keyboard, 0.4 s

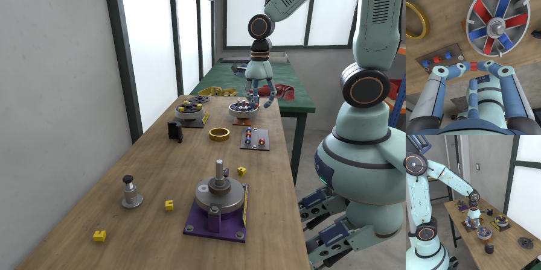R 184 295 851, 0 100 -1, 88 1 48, 27, tips 0 -15 146, 14 8 146, -30 17 147. Base. Camera 388, -1 44 90, 100 3 0

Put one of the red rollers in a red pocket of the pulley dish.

> a6 r1 w38 e10 x4
